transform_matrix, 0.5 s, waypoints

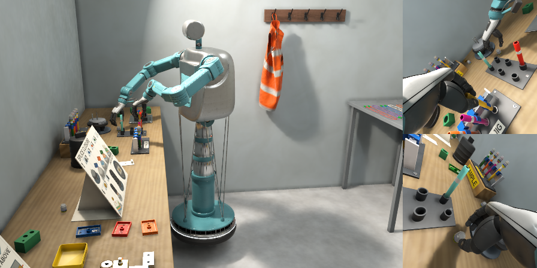R 511 -269 913, 0 0 -100, 86 50 0, 33, tips 15 23 124, 21 71 125, 4 71 125. L 426 17 1019, 0 0 -100, -87 50 0, 7, tips 15 -37 124, 21 -58 125, 4 -58 125. Base. Camera 937 2237 1639, -36 -88 -31, -92 38 0
right matrix: -0.502 0.865 0.002 0.511 0.865 0.502 -0.003 -0.269 -0.004 0.000 -1.000 0.913; gripper: 0.033; thumb: 0.015 0.023 0.124; index: 0.021 0.071 0.125; middle: 0.004 0.071 0.125
left matrix: -0.500 -0.866 -0.002 0.426 -0.866 0.500 0.005 0.017 -0.003 0.004 -1.000 1.019; gripper: 0.007; thumb: 0.015 -0.037 0.124; index: 0.021 -0.058 0.125; middle: 0.004 -0.058 0.125
base: 0.000 0.000 0.000

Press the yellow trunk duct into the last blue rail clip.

right matrix: -0.502 0.865 0.002 0.511 0.865 0.502 -0.003 -0.269 -0.004 0.001 -1.000 0.913; thumb: 0.014 0.022 0.124; index: 0.021 0.072 0.126
left matrix: -0.500 -0.866 0.002 0.426 -0.866 0.500 0.003 0.017 -0.004 0.000 -1.000 0.984; gripper: 0.000; thumb: 0.016 -0.042 0.123; index: 0.021 -0.055 0.124; middle: 0.005 -0.057 0.124
